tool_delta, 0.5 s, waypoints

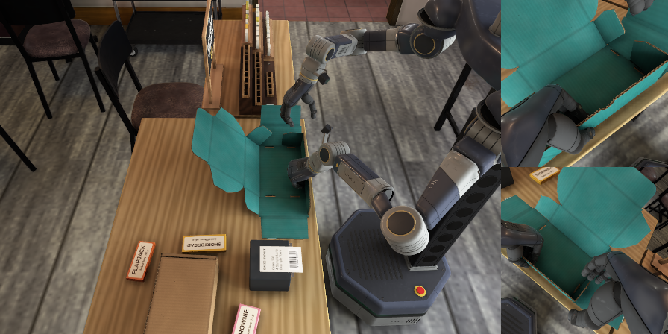R 174 886 966, 32 94 -12, -94 29 -19, 60, tips 15 9 124, 21 84 125, 4 84 125, -12 85 122, -27 87 109. L 178 1020 827, 24 94 25, 96 -19 -20, 0, tips 16 -33 123, 21 -46 124, 4 -45 124, -12 -43 120, -27 -49 109. Base. Camera 1843, 0 76 65, 100 0 0

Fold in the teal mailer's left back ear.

R537523537500514529501t500500500i500500500m500499500r500500500l500500500 L499503507499502500500t500463481i497522488m501510495r501501499l500499500
